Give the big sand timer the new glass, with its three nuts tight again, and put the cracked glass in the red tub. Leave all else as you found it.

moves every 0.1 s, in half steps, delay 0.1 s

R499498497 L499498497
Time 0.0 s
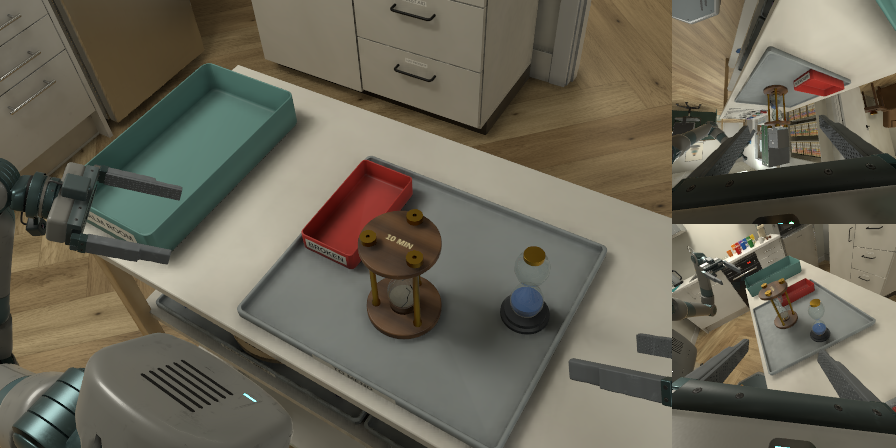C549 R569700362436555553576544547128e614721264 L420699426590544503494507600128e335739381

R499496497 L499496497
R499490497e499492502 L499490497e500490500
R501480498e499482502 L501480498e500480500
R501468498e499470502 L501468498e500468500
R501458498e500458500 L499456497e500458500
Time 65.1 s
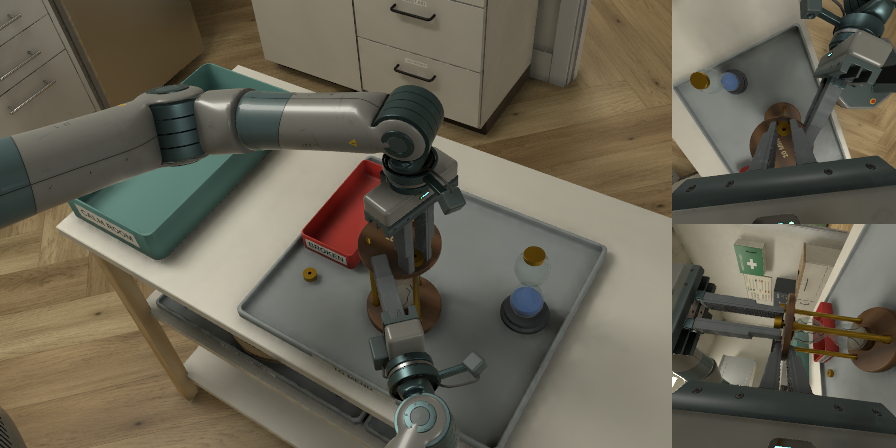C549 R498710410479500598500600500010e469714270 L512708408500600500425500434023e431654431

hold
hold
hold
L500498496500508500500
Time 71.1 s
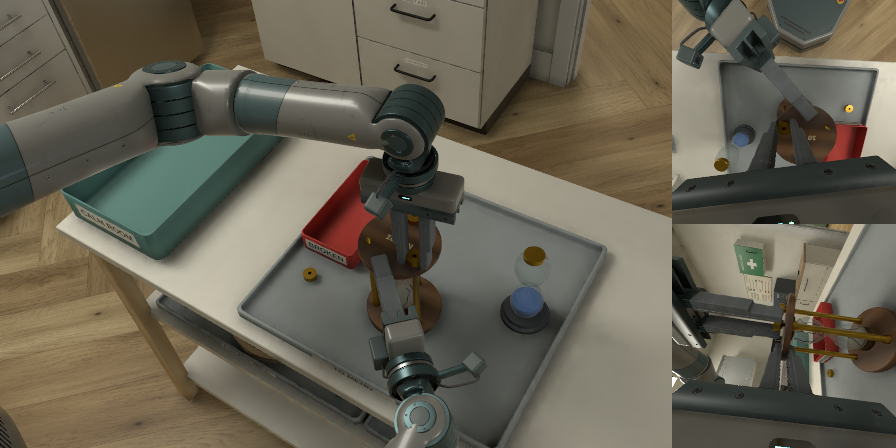C549 R498710410480500598500600500010e469714270 L511707408500600500404500527023e431647434

L499498497500346500500
L499498497500354500500
L499498497500394500500
L499498497500438500500
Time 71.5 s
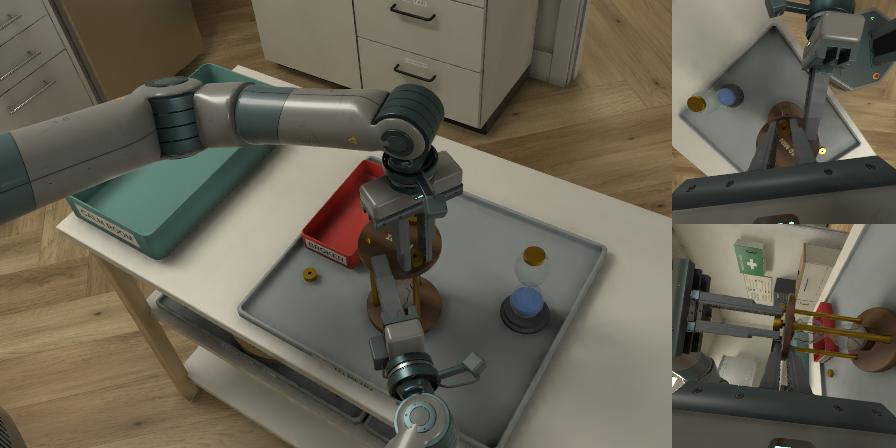C549 R498710410480500598500600500010e469714270 L511707408500600500415500448023e431652432

hold
hold
hold
hold
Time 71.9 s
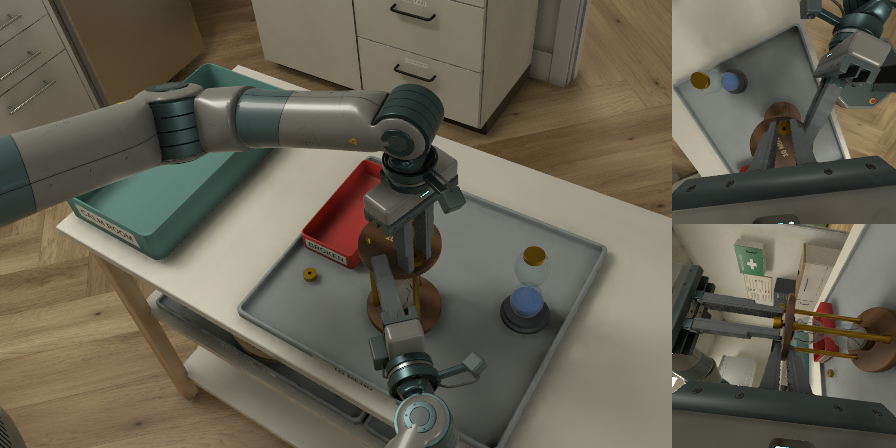C549 R498710410480500598500600500010e469714270 L511707408500600500425500434023e431653431

L499498497500500500512
hold
hold
hold
L498498499500508500500
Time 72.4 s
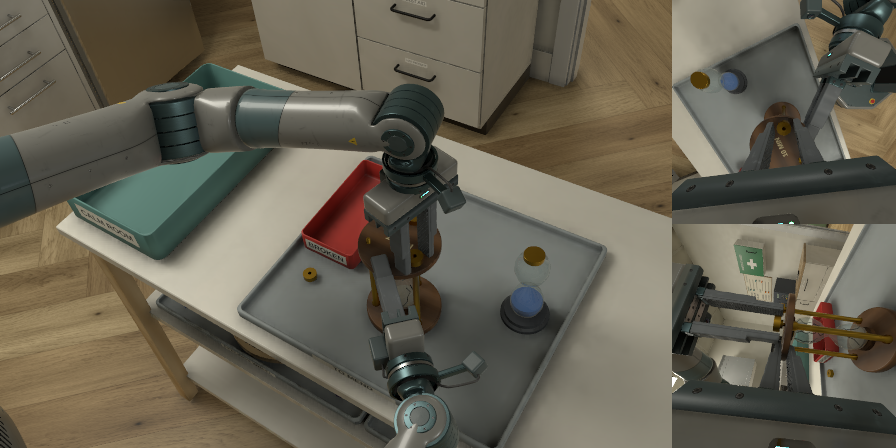C549 R498710410480500598500600500010e469714270 L511707408500600500425500433035e431653431

L498498499500548500500
L500498500500592500500
L501498498501628498500
L499498497500644500500
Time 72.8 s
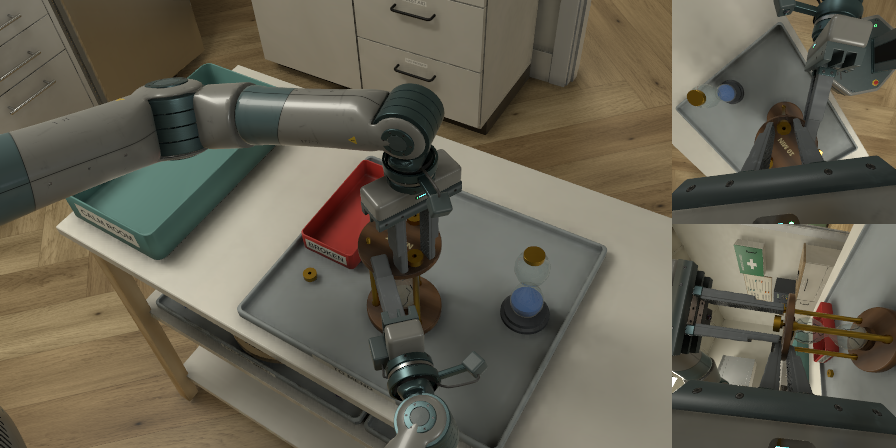C549 R498710410480500598500600500010e469714270 L511707408500600500409500458035e431652432

L499498497500652500500
L499498497500654500500
L499498497500654500500
L499498497501654498500
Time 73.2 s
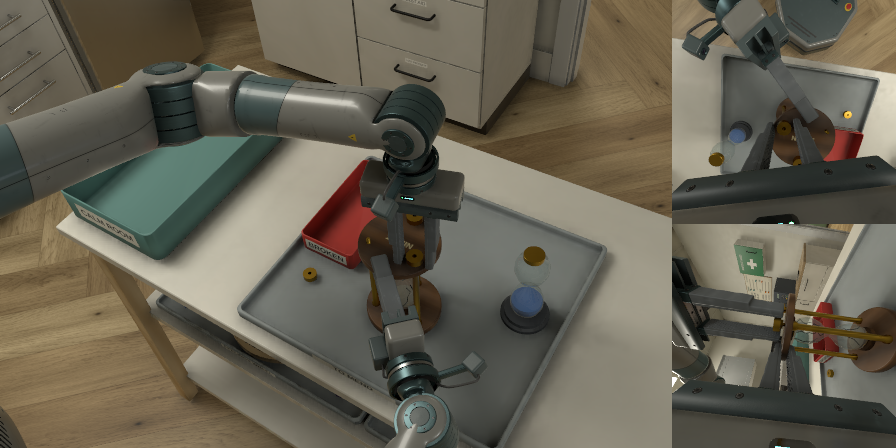C549 R498710410480500598500600500010e469714270 L512707408500600500408500538035e431647434

L499498497500654500500
L499498497500652500500
L499498497500652500500
L499498497500654500500
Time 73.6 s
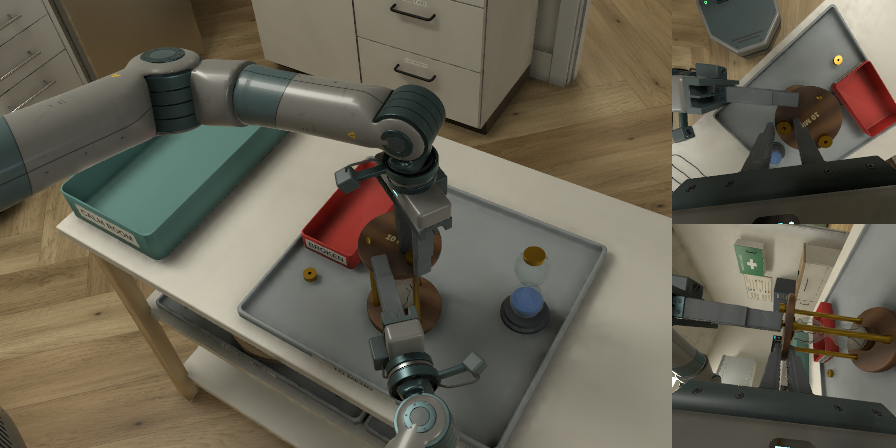C549 R498710410480500598500600500010e469714270 L511707408500600500467500594035e431643436

L498498499500654500500
L499498497500654500500
L499498497500654500500
L501496498500654500500
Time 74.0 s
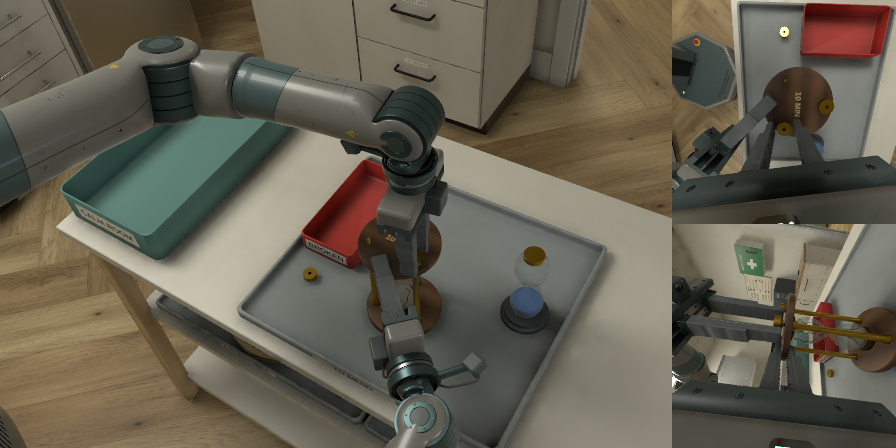C549 R498710410480500598500600500010e469714270 L511707408500600500549500587035e432639437

L499498497500654500500
L499498497500654500500
L498498499500654500500
L499498497500654500500
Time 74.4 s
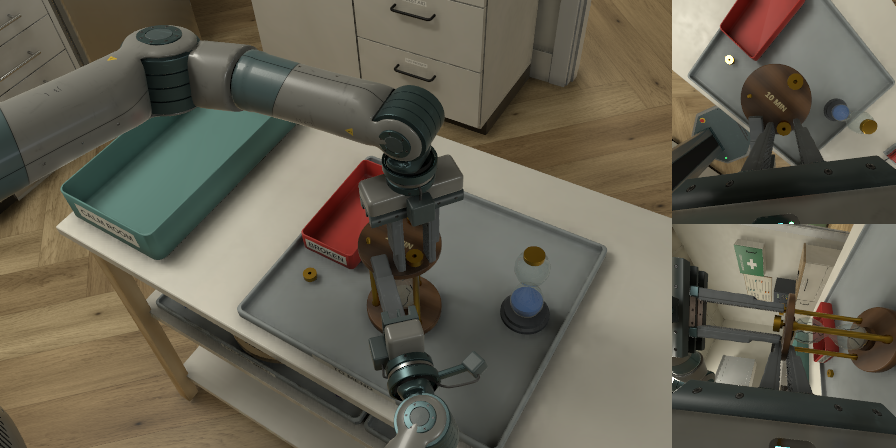C549 R498710410480500598500600500010e469714270 L512707408500600500598500521035e432636437

L499498497499652502500
L499498497500652500500
L501498498500654500500
L499500497500654500500
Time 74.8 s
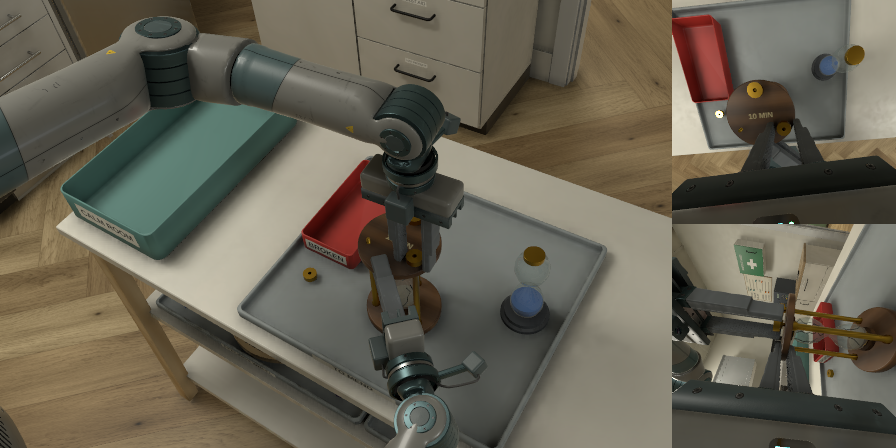C549 R498710410480500598500600500010e469714270 L512707408500600500581500441035e432633438

L499498497502654501500
L499498497502646501500
L499496497500606500500
L499498497500562500481
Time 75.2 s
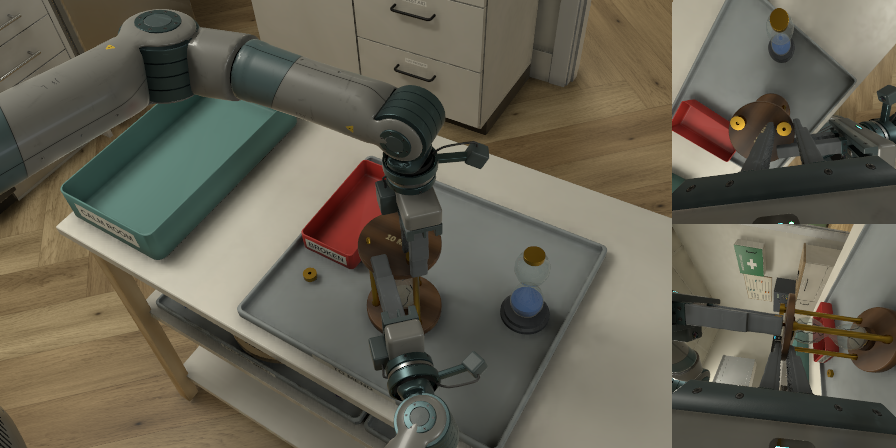C549 R498710410480500598500600500010e469714270 L511707408500600500512500401035e433631438

hold
hold
hold
L498498499500492500500
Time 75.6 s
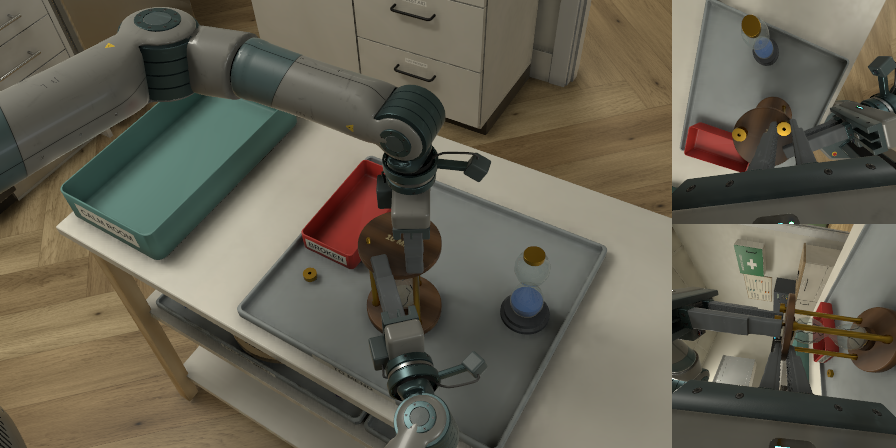C549 R498710410480500598500600500010e469714270 L511707408500600500494500400023e433630438

L498498499500452500500
L498498499500408500500
L499498497500372500500
L499498497500356500500
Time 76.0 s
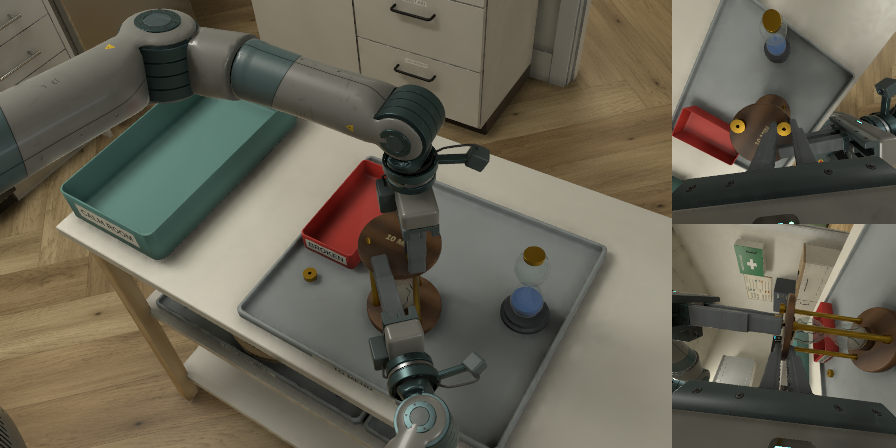C549 R498710410480500598500600500010e469714270 L511707408500600500523500403023e433630438

L499498497500348500500
L499498497500346500500
L499498497500346500500
L499498497500346500500
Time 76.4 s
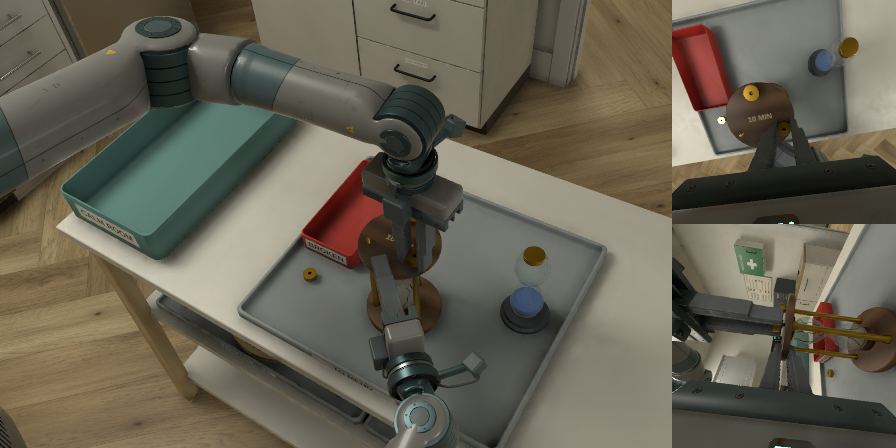C549 R498710410480500598500600500010e469714270 L511707408500600500587500451023e432633438

L499498497500346500500
L499496497500346500500
L499496497500346500500
L499496497500346500500
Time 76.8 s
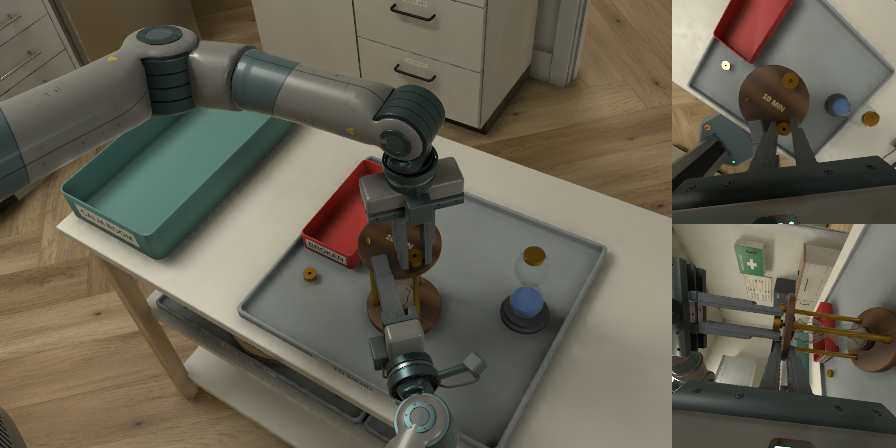C549 R498710410480500598500600500010e469714270 L511707408500600500595500532023e432636437

L499496497500346500500
L499496497500346500500
L499496497500346500500
L499496497500346500500
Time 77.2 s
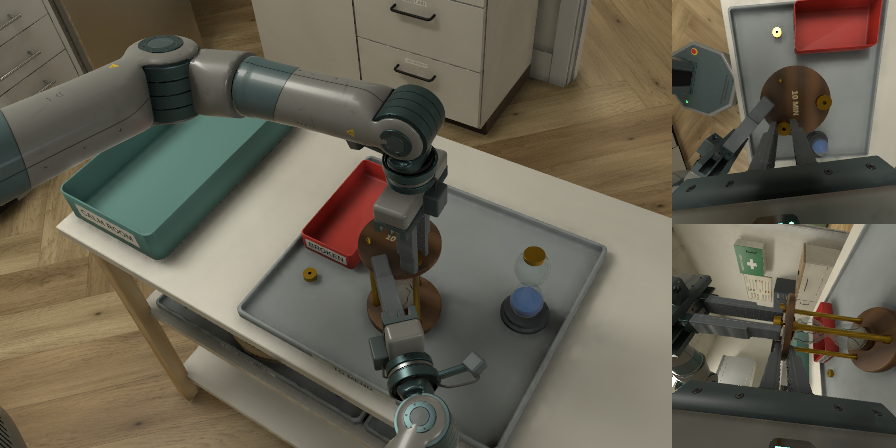C549 R498710410480500598500600500010e469714270 L511707408500600500539500592023e431639437

L499496497500346500500
L499496497500346500500
L499496497500346500500
L501496498500346500500
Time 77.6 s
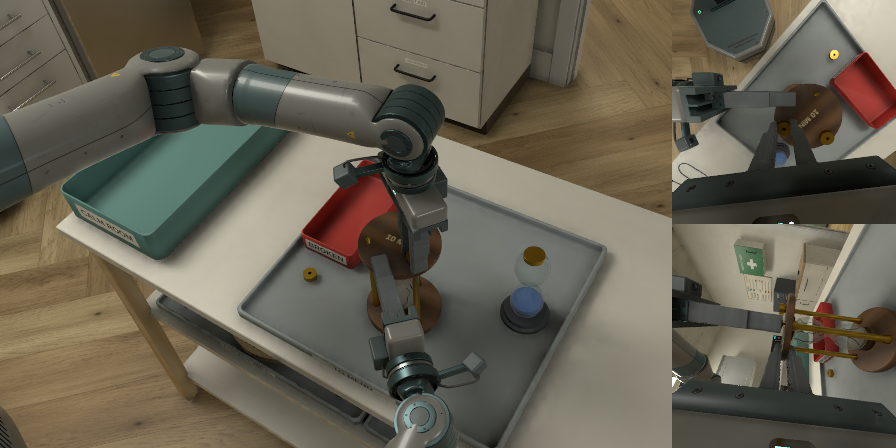C549 R498710410480500598500600500010e469714270 L511707408500600500457500590023e431642436

L499496497500346500500
L499496497500346500500
L498496499500346500500
L498496499500348500500
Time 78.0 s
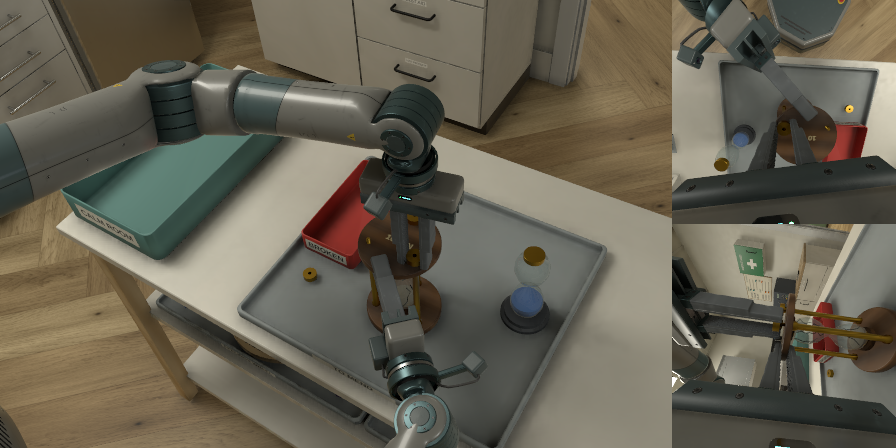C549 R498710410480500598500600500010e469714270 L511707408500600500404500527023e431647434

L498496499500348500500
L499496497500354500500
L499494497502392501500
L499494497
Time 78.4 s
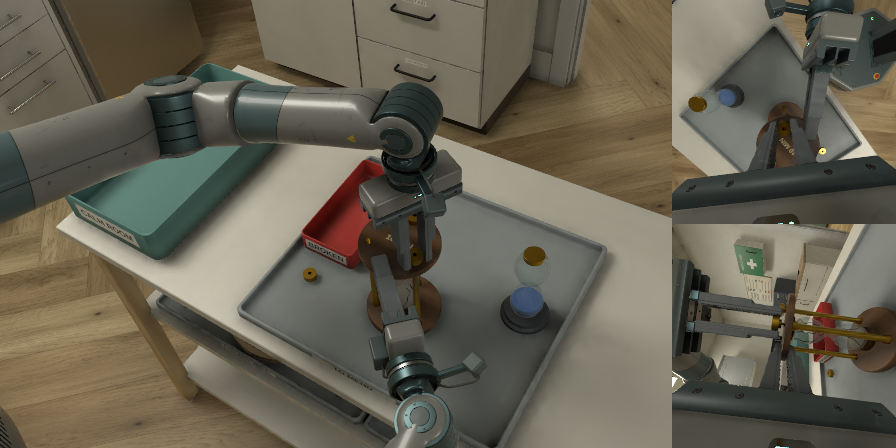C549 R498710410480500598500600500010e469714270 L511707408501600500414500448023e431651433

L499494497
L499494497500492500500
L499496497
hold
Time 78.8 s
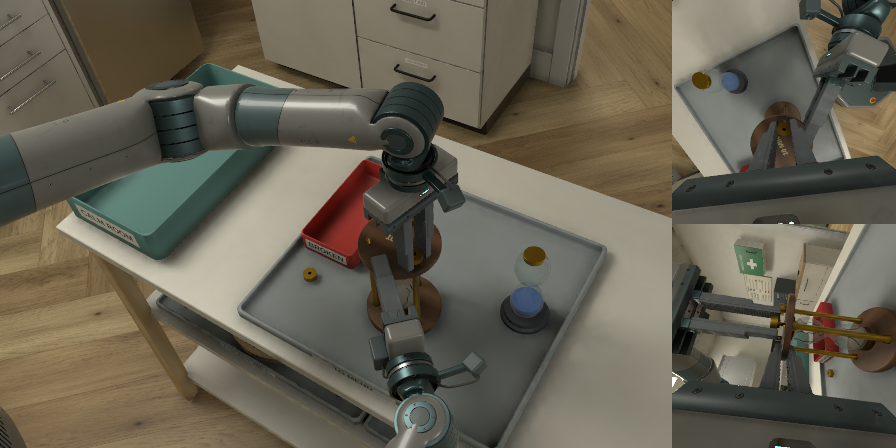C549 R498710410480500598500600500010e469714270 L511706408500600500425500434023e431653432

hold
L499486497
L496474500500504500500
L476462508500516500500
L448460519500530500500e462470537
L411470532500540500500e424464559
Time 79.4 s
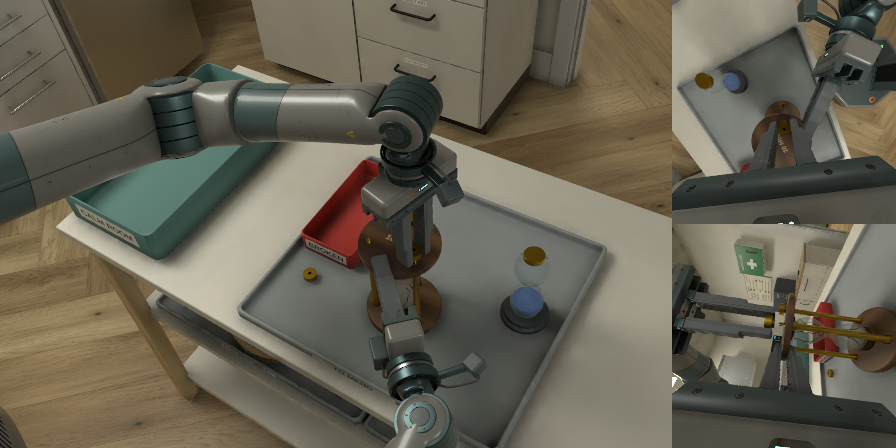C549 R498710410480500598500600500010e469714270 L511703408500600500424500436023e431651433

L380482544500546500500e393470568
L360492552499548502500e371476568
L351498554499550502500
L351506554499552502500
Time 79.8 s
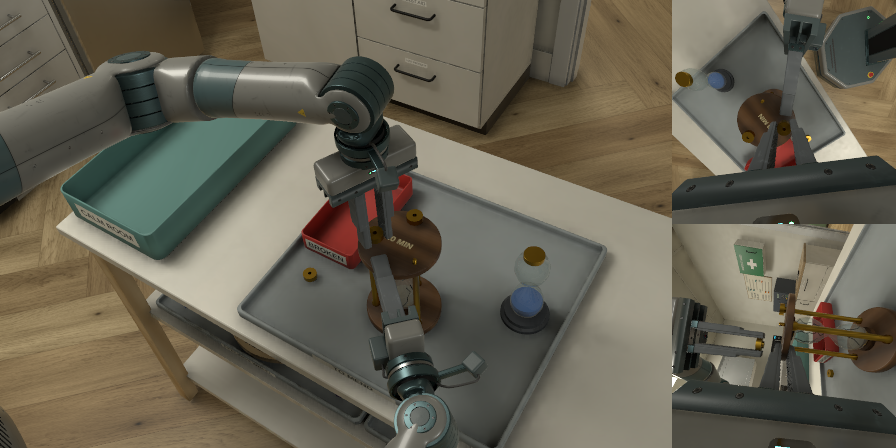C549 R498710410479500598500600500010e469714270 L495700414501600501411501455023e415646443

L353518553499556502500
L368546548499562502500
L386578540499566502500
L419612527499568502500
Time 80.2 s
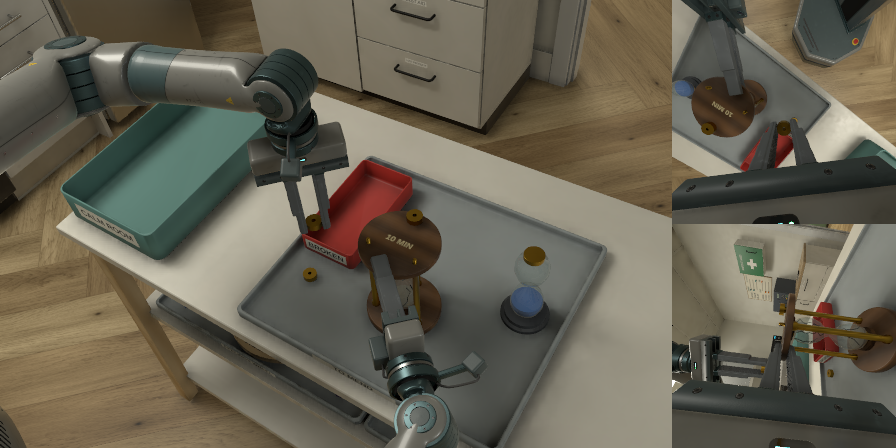C549 R498710410480500598500600500010e469714270 L472703424501600500401501484023e391644450

L451636516500566500500
L476648506502564501500
L491654501502560501500
L496650499503556499500
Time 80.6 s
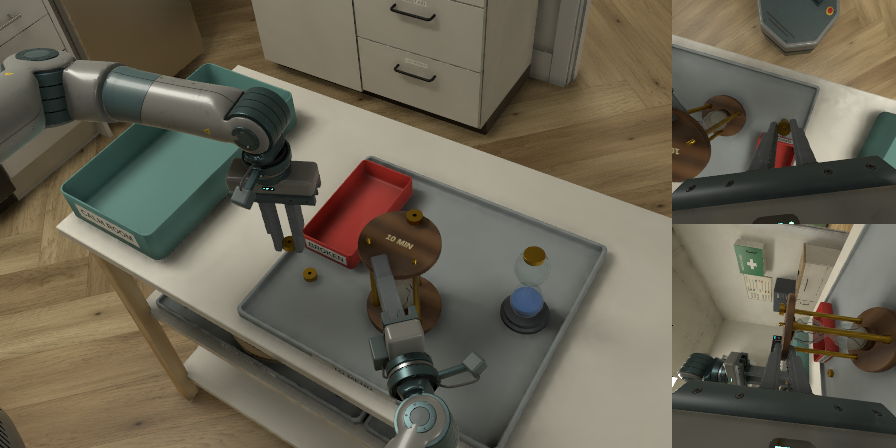C549 R498710410480500598500600500010e469714270 L461723427500600499402500520023e380649450

L498638499501552498500
L499612497501542498500
L499584497501532498500
L499558497
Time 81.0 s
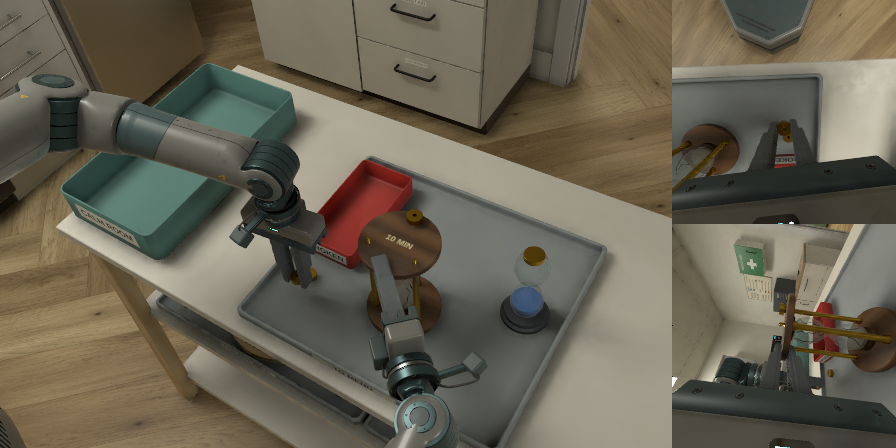C549 R498710410480500598500600500010e469714270 L461745428499600500412500548023e381658446

L499538497
L499520497
hold
hold
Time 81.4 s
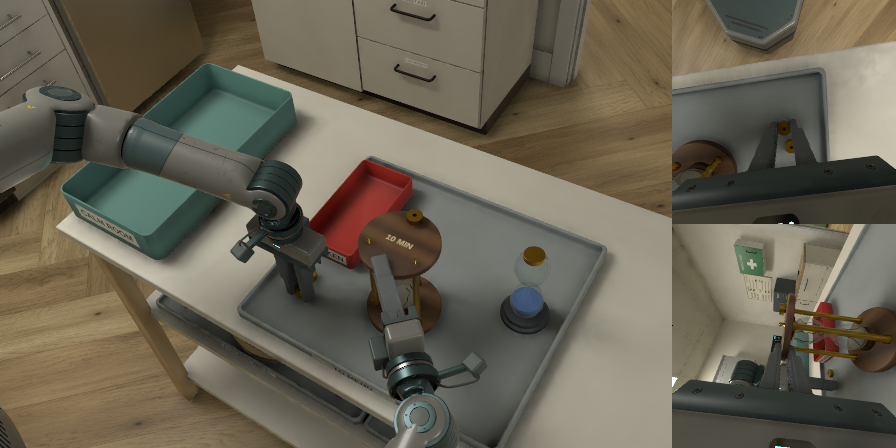C549 R498710410480500598500600500010e469714270 L461754427500600500416500555023e381661445

hold
hold
L499498497500500500512
hold
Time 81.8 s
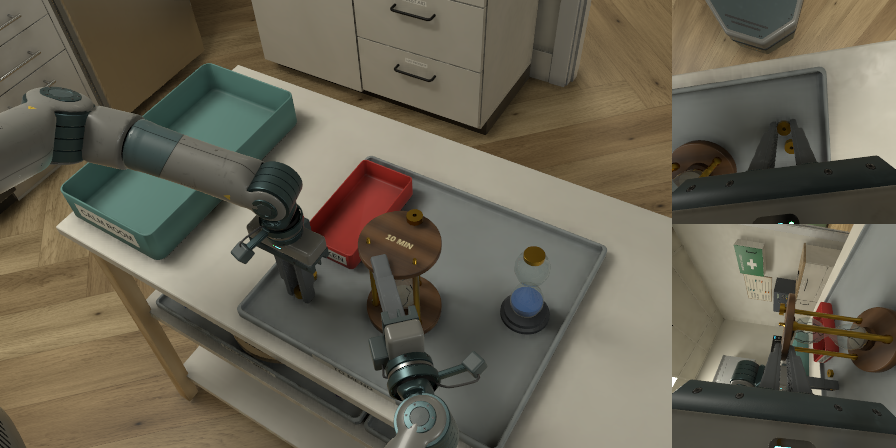C549 R498710410480500598500600500010e469714270 L461754428500600500416500555024e381662444

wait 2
L501492498
L501480498
L501462498500512500500
L501444498500530500500
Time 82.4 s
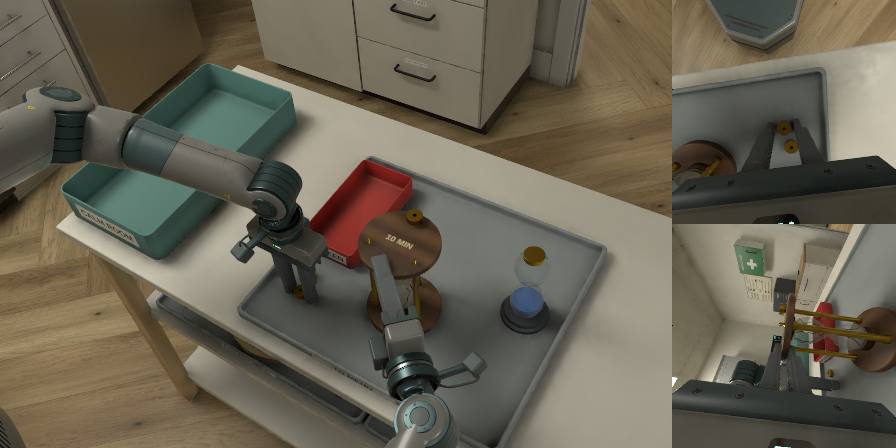C549 R498710410480500598500600500010e469714270 L461753428500600500416500555035e381661445

L499426497500560500500
L499410497500588500500
L499394497500614500500
L499384497502630501500
